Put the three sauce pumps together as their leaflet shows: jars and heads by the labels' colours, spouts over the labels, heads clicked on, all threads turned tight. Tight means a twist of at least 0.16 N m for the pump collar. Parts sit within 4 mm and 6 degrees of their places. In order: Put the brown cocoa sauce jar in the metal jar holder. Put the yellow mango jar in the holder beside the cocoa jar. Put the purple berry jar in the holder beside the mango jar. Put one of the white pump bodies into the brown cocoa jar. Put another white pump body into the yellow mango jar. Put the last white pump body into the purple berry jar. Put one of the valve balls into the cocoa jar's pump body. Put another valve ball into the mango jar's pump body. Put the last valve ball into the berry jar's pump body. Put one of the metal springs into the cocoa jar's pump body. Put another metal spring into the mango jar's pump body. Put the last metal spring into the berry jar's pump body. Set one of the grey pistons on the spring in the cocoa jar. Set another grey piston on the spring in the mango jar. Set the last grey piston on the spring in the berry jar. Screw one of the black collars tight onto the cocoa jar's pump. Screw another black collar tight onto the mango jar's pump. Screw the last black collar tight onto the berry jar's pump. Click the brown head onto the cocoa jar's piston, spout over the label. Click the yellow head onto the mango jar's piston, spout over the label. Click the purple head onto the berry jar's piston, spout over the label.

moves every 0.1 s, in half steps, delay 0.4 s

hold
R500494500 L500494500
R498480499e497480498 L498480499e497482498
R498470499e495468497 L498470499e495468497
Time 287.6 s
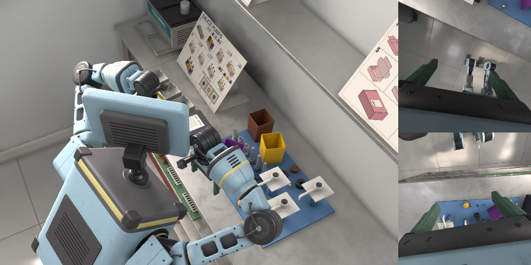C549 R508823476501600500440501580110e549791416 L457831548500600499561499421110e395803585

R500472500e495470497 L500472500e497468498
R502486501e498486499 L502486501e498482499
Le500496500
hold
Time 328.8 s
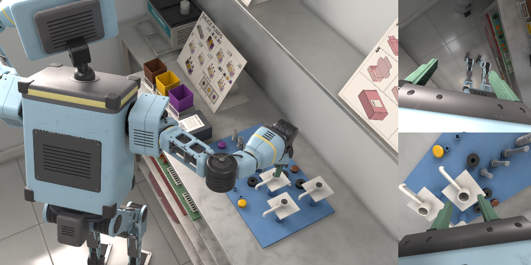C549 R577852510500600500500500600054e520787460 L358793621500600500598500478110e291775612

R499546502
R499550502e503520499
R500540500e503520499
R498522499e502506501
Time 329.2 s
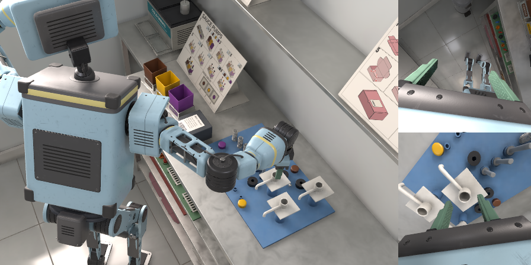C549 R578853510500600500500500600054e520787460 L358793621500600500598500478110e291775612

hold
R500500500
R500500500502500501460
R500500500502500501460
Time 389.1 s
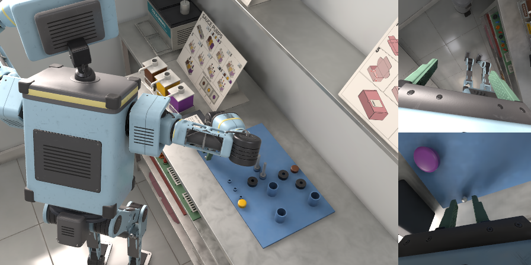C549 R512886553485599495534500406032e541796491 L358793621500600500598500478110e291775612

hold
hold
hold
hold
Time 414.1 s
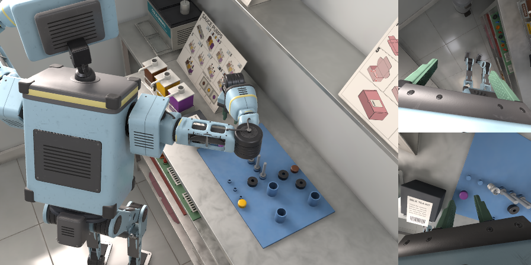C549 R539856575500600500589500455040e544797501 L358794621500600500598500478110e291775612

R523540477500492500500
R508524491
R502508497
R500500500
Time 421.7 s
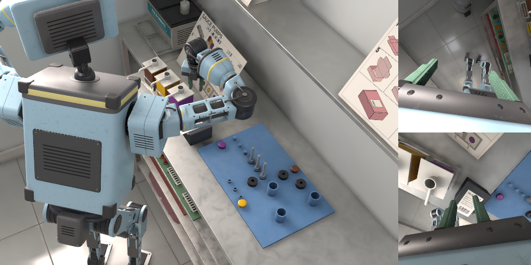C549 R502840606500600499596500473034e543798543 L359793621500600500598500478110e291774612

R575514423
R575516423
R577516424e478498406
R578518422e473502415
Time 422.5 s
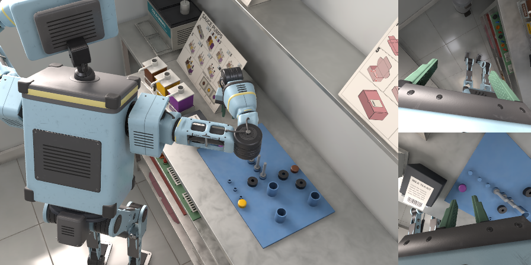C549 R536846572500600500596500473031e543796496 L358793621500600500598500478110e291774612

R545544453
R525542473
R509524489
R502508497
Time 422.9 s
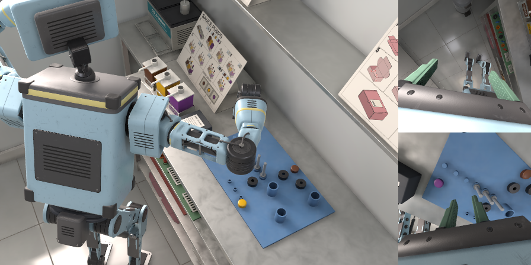C549 R553852555500600500596500473031e536795481 L358793621500600500598500478110e291775612

hold
hold
R503524502500498500500
R505550503500496500500
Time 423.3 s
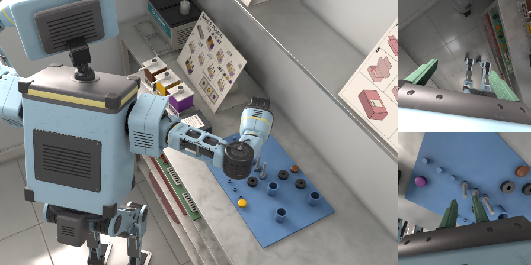C549 R560860549500600500596500473031e534794477 L359793621500600500598500478110e291774612

R503556502
R501546498e504508508
R501526498
hold
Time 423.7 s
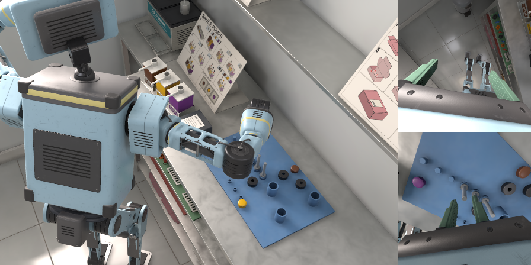C549 R560864549500600500597500474031e535794478 L358793621500600500598500478110e291774612

hold
R500500500500500500469
hold
hold
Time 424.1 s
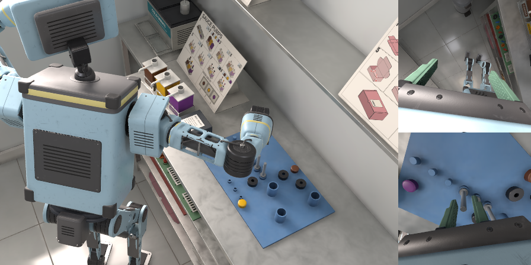C549 R561872549500600500597500475031e536795480 L358793621500600500598500478110e291775612

hold
hold
hold
R502470501
R497440505
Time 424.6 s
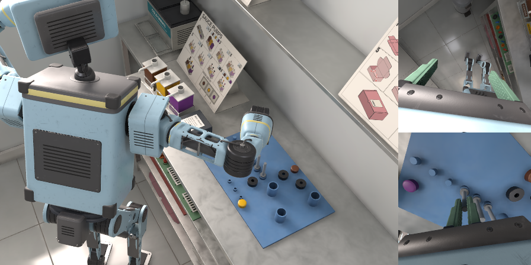C549 R560872549500600500597500475011e536795480 L358793621500600500598500478110e291774612

R484424521
R467422538
R451432556e518510531
R439444570500500500500
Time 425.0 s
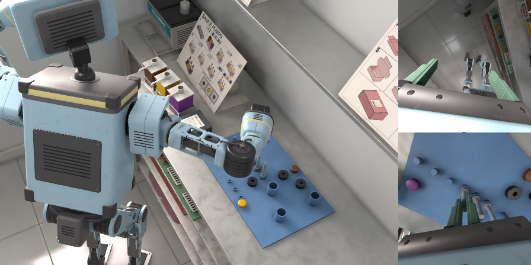C549 R560867549499600500597500475011e535795479 L359793621500600500598500478110e291774612

R434454578
R430464581
R427470581
R427474581
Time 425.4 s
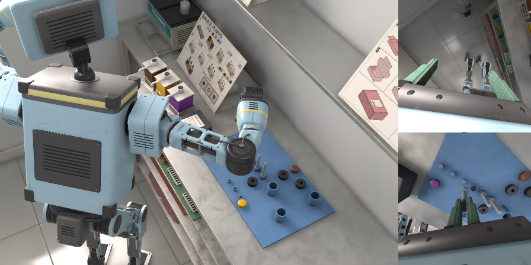C549 R552852558500600500597500475011e537795482 L358793621500600500598500478110e291774612

R427476581
R427478581500502500500
R429478582
R428476584
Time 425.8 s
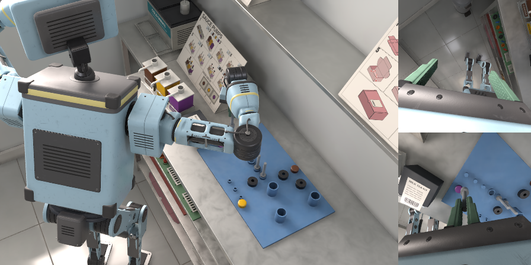C549 R536844576500600500597500475011e543796497 L358793621500600500598500478110e291774612

R427476581e494494607
R427476581e485486605
R429476582
R428478584
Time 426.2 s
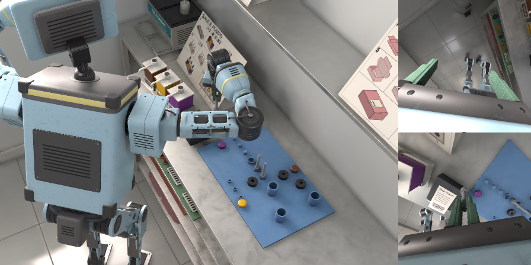C549 R520839593500600500596499474011e546797520 L358793621500600500598500478110e291774612

R427478581
R427476581
R429476582
R429476582
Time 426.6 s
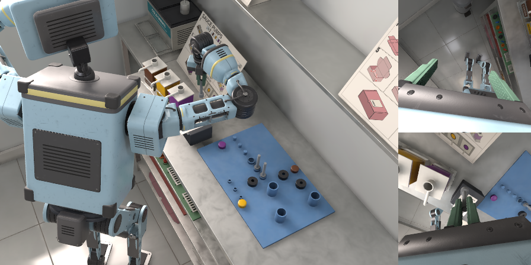C549 R504833611500600499596500474011e543795544 L358793621500600500598500478110e291774612

R427478581e437476581
R427478581e430456573
R429478582503502499500e423460569
R428476584
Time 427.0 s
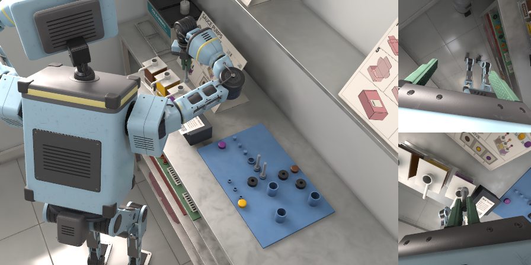C549 R488828629500600499596500474011e532793567 L358793621500600500598500478110e291774612

R429488582
R429492582
R432506577
R440520568
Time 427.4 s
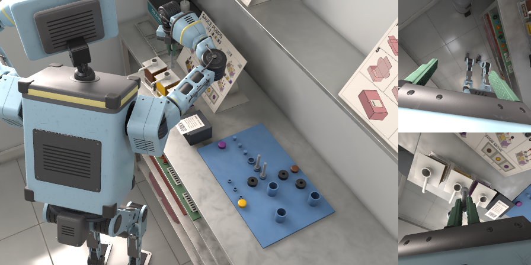C549 R472823647500600499596500473011e516786584 L358793621500600500598500478110e291774612

R460534546
R481540526
R496528509
hold
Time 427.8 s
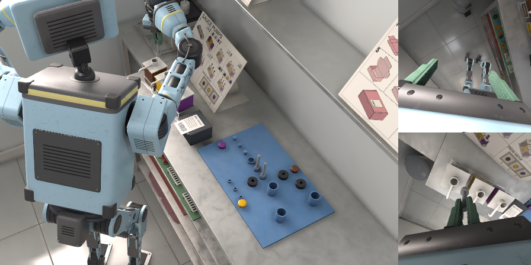C549 R456823664500600499596500473011e493784597 L358793621500600500598500478110e291774612

R500500500
hold
hold
R499512502500500500505
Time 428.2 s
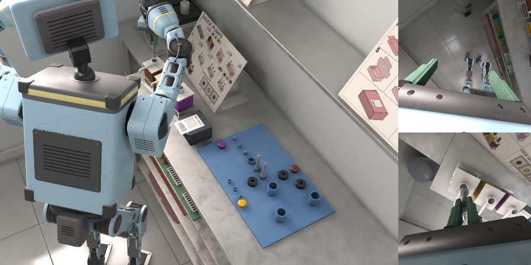C549 R452829669500600500596500473011e484787601 L359793621500600500598500478110e291774612

R496524502
R497528501
R499524502
R500524500
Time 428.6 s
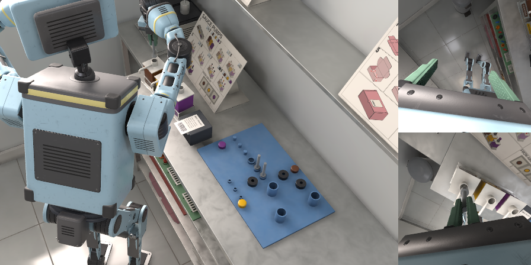C549 R452829669500600500596500473011e484787601 L358793621500600500598500478110e291774612

R500530500
R500542500
R500550500
R500552500
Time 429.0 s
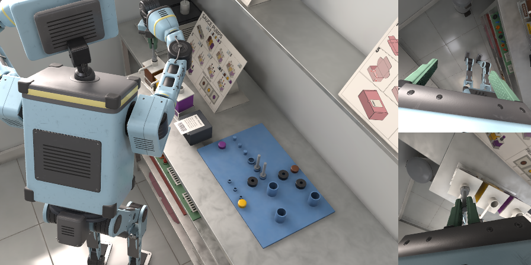C549 R451835670500600500596500473011e484789601 L358793621500600500598500478110e291774612

R500542500
R498524499
R500508500
hold
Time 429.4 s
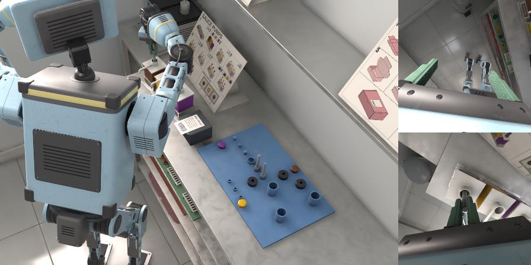C549 R451844670500600500596500473011e485794601 L358793621500600500598500478110e291774612

R500500500499500502500
hold
hold
R500500500500500500512
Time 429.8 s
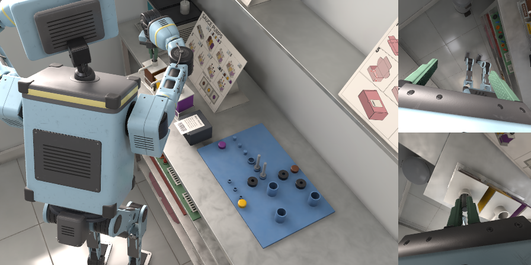C549 R451849670500600500596500473011e485797601 L358793621500600500598500478110e291774612

hold
hold
hold
hold
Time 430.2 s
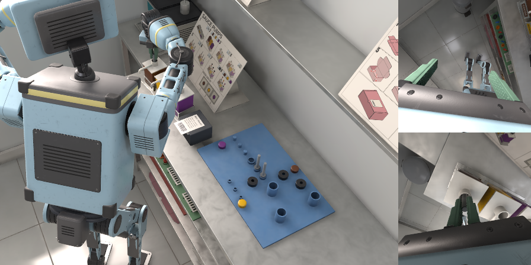C549 R451849670499600500596501473011e485797601 L358793621500600500598500478110e291774612

hold
R500472500
R501444498
R508428491
R517432478
R539446456
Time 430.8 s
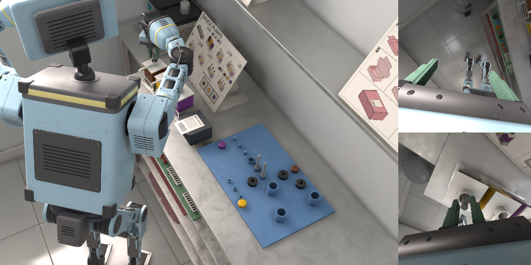C549 R451849670499600499596501473023e485797601 L358793621500600500598500478110e291774612

R558464435
R569482421
R572494416498500499508
R572506413
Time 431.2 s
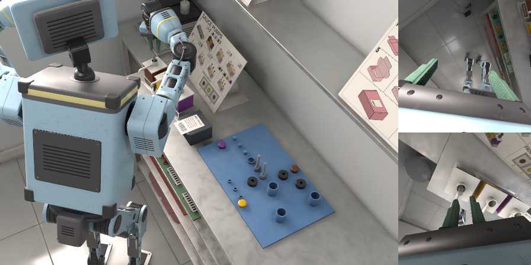C549 R454834666499600500596501473023e488790600 L358793621500600500598500478110e291774612

R572512413
R574516414
R574516414e574508417
R571516415e569508411
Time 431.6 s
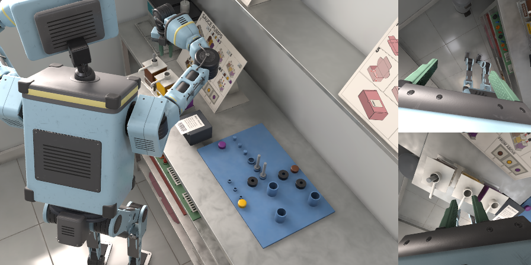C549 R469830649500600500596500473031e509789589 L359793621500600500598500478110e291774612

R571516415499500502500e561510408
R572518413
R572516416
R572516416
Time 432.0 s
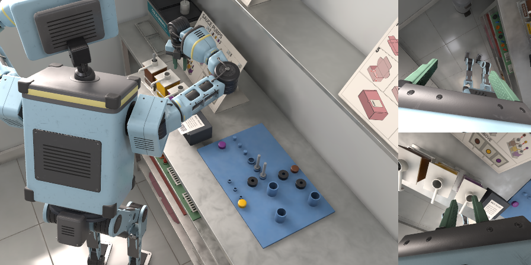C549 R485833631500600501596500473031e528791572 L359793621500600500598500478110e291774612

R572516416
R572516416
R572516416
R571516415
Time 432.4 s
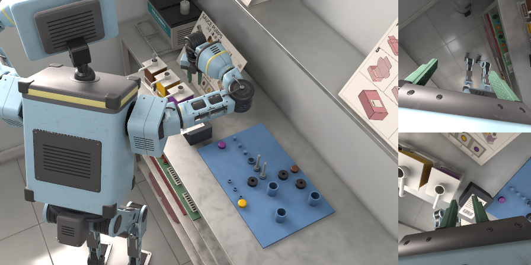C549 R503837610500600501596500473031e543795545 L358793621500600500598500478110e291774612

R570516417
R571516418
R572516416
R572516416
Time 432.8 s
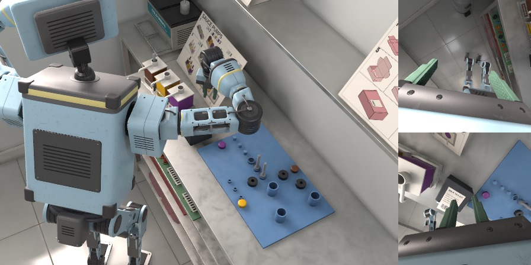C549 R517841594500600501596500473031e546796527 L358793621500600500598500478110e291774612

R572516416e473502407
R572516416e469508417
R571516418
R570520417
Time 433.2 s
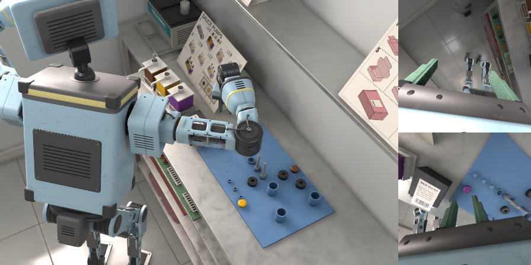C549 R533844576500600500596500473031e544797503 L358793621500600500598500478110e291774612

R570524417
R567532420
R562540428e473502461
R543542449e484506480
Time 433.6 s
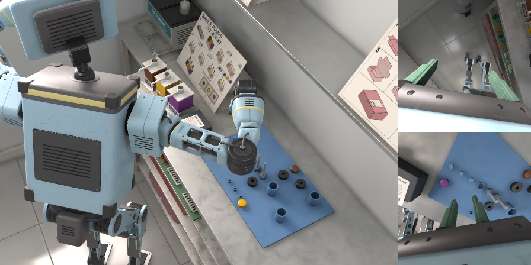C549 R549848557500600501596501473031e538797483 L359793621500600500598500478110e291774612

R524540471e492504490
R511524488498500499500e498502496
R504508498
R499502502
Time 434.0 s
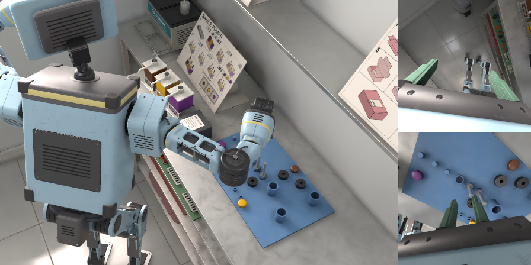C549 R563856541500600501596501473031e531797472 L358793621500600500598500478110e291774612

hold
hold
hold
R502526501500498500500
